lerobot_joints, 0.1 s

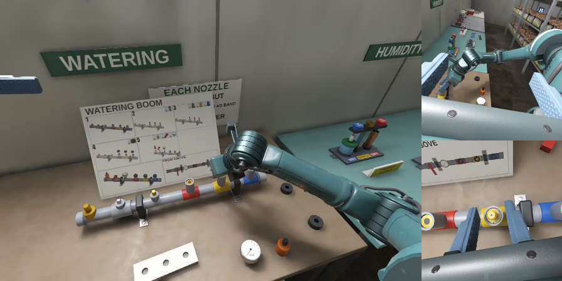R joints 40 40 -47 116 -147 86 46, 509 -174 115, 55 7 -83, 12 -99 0, 34. L joints 42 28 5 116 -59 88 -23, 362 141 449, -8 -99 -7, -100 8 0, 110. Torso joints 457. Base. Camera 113 -24 549, 77 -22 -60, -28 -96 0
{"right_j1.pos": 39.7, "right_j2.pos": 39.8, "right_j3.pos": -46.8, "right_j4.pos": 115.7, "right_j5.pos": -146.8, "right_j6.pos": 85.7, "right_j7.pos": 45.9, "right_grip.pos": 31, "left_j1.pos": 42.4, "left_j2.pos": 28.3, "left_j3.pos": 5.4, "left_j4.pos": 115.6, "left_j5.pos": -59.4, "left_j6.pos": 87.9, "left_j7.pos": -22.9, "left_grip.pos": 100, "t1.pos": 456.8, "forward.pos": 0.0, "left.pos": 0.0, "turn_left.pos": 0.0}

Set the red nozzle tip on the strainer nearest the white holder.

{"right_j1.pos": 39.9, "right_j2.pos": 40.0, "right_j3.pos": -46.5, "right_j4.pos": 116.3, "right_j5.pos": -146.4, "right_j6.pos": 86.2, "right_j7.pos": 46.0, "right_grip.pos": 31, "left_j1.pos": 42.4, "left_j2.pos": 28.3, "left_j3.pos": 5.4, "left_j4.pos": 115.6, "left_j5.pos": -59.4, "left_j6.pos": 87.9, "left_j7.pos": -22.9, "left_grip.pos": 100, "t1.pos": 456.9, "forward.pos": 0.2, "left.pos": 0.0, "turn_left.pos": 0.0}
